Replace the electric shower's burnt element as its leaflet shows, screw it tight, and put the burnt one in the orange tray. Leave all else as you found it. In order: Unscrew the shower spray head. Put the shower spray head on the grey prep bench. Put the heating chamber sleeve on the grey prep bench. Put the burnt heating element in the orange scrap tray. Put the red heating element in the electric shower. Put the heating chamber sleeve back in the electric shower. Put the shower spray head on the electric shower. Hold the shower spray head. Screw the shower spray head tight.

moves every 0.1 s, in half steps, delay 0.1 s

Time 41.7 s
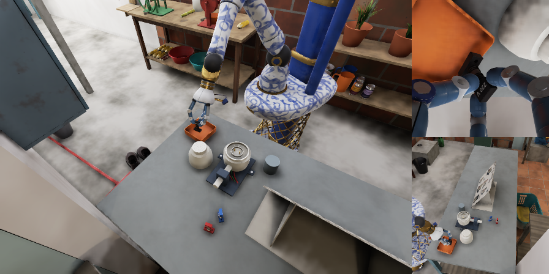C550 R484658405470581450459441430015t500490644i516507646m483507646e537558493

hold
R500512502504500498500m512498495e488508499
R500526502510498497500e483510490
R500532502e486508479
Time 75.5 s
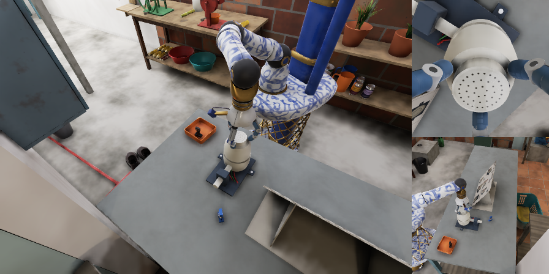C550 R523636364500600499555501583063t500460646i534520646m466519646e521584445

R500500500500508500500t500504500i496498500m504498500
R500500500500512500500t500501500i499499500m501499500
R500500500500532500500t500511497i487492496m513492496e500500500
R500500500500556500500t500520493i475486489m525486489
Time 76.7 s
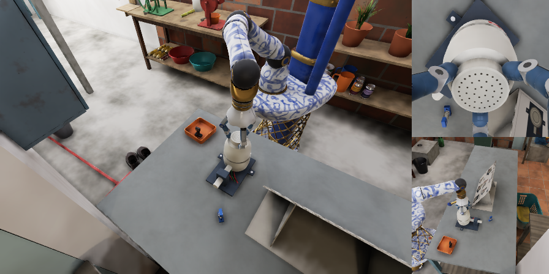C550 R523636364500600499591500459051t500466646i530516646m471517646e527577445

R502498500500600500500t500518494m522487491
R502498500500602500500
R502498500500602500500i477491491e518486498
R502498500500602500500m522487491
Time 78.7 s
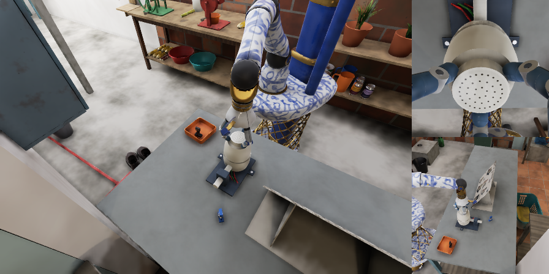C550 R523637363500600499468501595051t500467646i529517646m470517646e548564440

R502498500500538500500
hold
hold
R502498502500496500500t500513496i482492494m518490494
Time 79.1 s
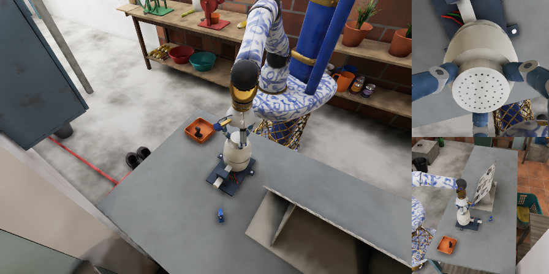C550 R523637363500600499492501600051t500467646i529517646m470517646e549563439

R502498502500494500500t500504499i494497499m506496499
R502498500500492500500t500499500i501500500m500501500
R502498500500486500500t500499500i501500500m499501500
R500500502500466500500t500499500i501500500m499501500
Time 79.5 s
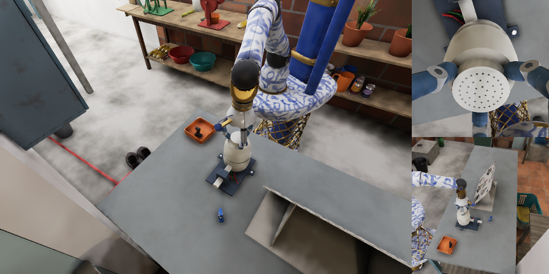C550 R523637363500600499487501599055t500465646i531518647m469517647e549563440

R500500502500444500500t500498500i501500500m498502500
R500500500500420500500t500497500i503501500m497502500
R500500500500402500500e479506508
R500500500500394500500t500498500
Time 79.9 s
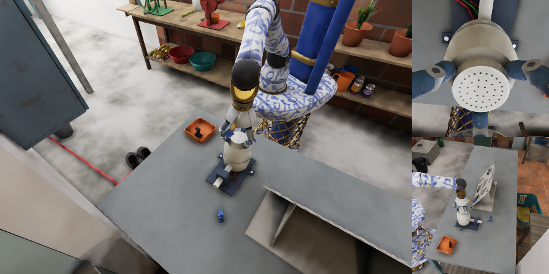C550 R523637363500600499449500586059t500463646i533519647m467519647e548563440

R500500500500394500500
R500500500500394500500t500499500
R500500502500392498500e475512508
R500500500500394498500
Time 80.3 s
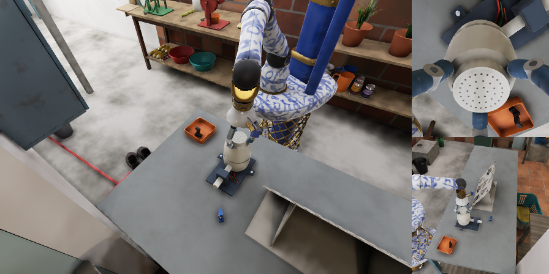C550 R523637363499600499401499512063t500461646i534520647m466519647e544565442

R498500500500394500500
R500498500500394500500
R500500500500394500500e475514506
R500500500500394500500
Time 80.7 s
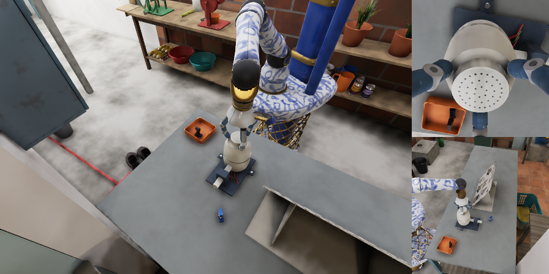C550 R523637363499600499424499436063t500461646i534520647m466519647e539567443

R500500500500394500500
R500500500500394500500
R500500502500394500500e474520503
R500500502502394500500
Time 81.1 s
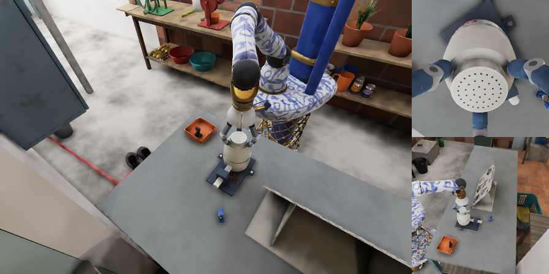C550 R523637363499600499495499400063t500461646i534520647m466519647e534570444

R500500500502394500500
R502500498500394500500
R500500500500394500500e478520502
R500500502500394500500
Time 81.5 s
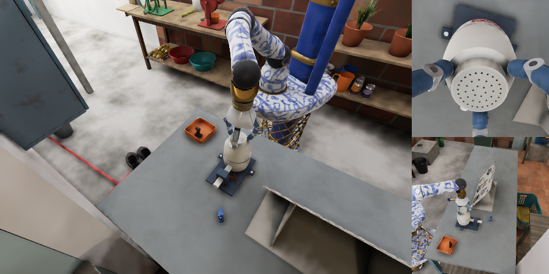C550 R523637363499600499562500421063t500461646i534520647m466519647e529574445

R500500500500394500500
R502500500500394500500
R500500500500394500500e480526498
R500500500500394500500
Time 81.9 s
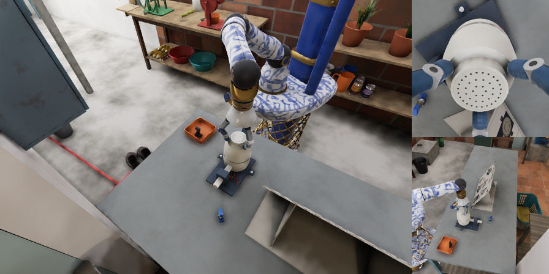C550 R523637364500600499600500501063t500461646i534520647m466519647e525578445

R500500500500394500500
R500500500500392500500
R500500500500396500500e484524496
R500500500500412500500
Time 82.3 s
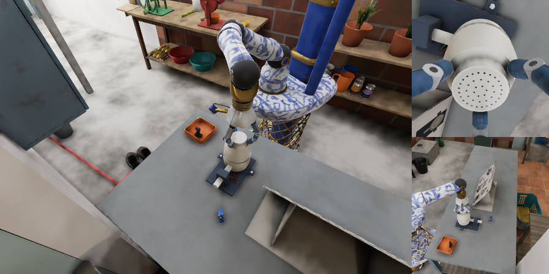C550 R523637364500600499567501574063t500461646i534520647m466519647e521583445

R500500500500432500500
R502498500500464500500
R502500500500488500500
R500500500
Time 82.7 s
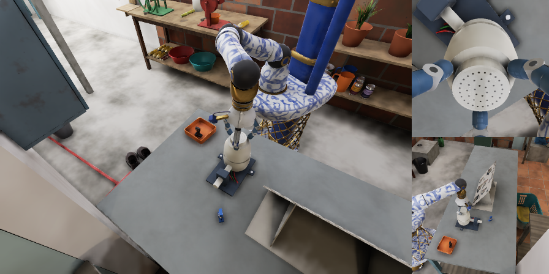C550 R523637364500600499532501595063t500461646i534520647m466519647e520587444

hold
Rt500502500i497499500m503499500
Rt500508500i495497500m505498500
Rt500507500
Ri500499500m504497500
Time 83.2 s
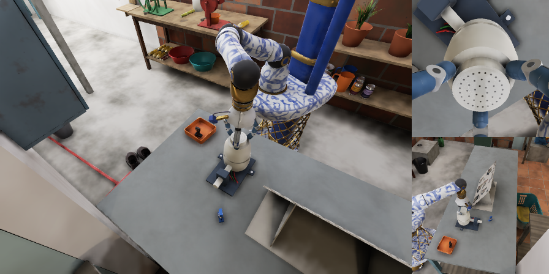C550 R523637364500600499531501595056t500465647i532519647m469518647e520587444

Rt500499500m504497500
Rt500512496i484490494m515491494
R500500502t500525490i468482484m529483485
Rt500535483i459477474m539478475
R500498500500504500500t500534484i460477476m538478476
R500498500500528500500i461477476
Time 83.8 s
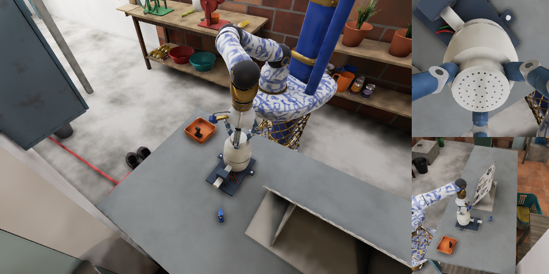C550 R523637364500600499531501595051t500467646i530517646m472516646e519587444

R500498502500556500500e504492502
R500498502500580502500
R500498502500598502500
R500498502500604500500e512480503
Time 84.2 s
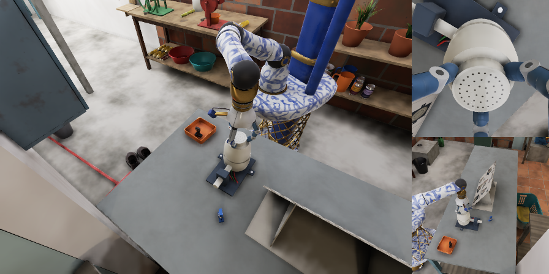C550 R523637363500600499565501576051t500467646i530517646m472517646e521584445

R500498502500606500500
R500498502500608500500
R500498502500606500500e516480502
R500498502500606500500
